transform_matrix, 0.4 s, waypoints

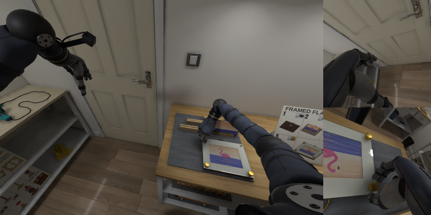R 466 -405 48, 0 0 -100, -54 84 0, 31, tips 15 24 124, 24 69 125, 6 70 125, -10 40 66, -21 39 59. L 609 142 441, 0 0 -100, -100 0 0, 96, tips 15 12 123, 21 -106 124, 4 -106 125, -13 -107 122, -28 -104 102. Base. Camera 130 -24 686, 72 -21 -66, -28 -96 0
right matrix: -0.845 -0.535 0.004 0.466 -0.535 0.845 0.002 -0.405 -0.004 0.000 -1.000 0.048; gripper: 0.031; thumb: 0.015 0.024 0.124; index: 0.024 0.069 0.125; middle: 0.006 0.070 0.125; ring: -0.010 0.040 0.066; little: -0.021 0.039 0.059
left matrix: 0.004 -1.000 0.001 0.609 -1.000 -0.004 0.000 0.142 0.000 -0.001 -1.000 0.441; gripper: 0.096; thumb: 0.015 0.012 0.123; index: 0.021 -0.106 0.124; middle: 0.004 -0.106 0.125; ring: -0.013 -0.107 0.122; little: -0.028 -0.104 0.102
base: 0.000 0.000 0.000

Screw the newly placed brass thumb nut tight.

right matrix: -0.852 -0.524 0.003 0.467 -0.524 0.852 0.002 -0.406 -0.004 0.000 -1.000 0.047; gripper: 0.017; thumb: 0.015 0.031 0.124; index: 0.024 0.061 0.125; middle: 0.006 0.062 0.125; ring: -0.010 0.040 0.065; little: -0.021 0.039 0.060
left matrix: 0.004 -1.000 0.000 0.609 -1.000 -0.004 -0.001 0.142 0.001 0.000 -1.000 0.441
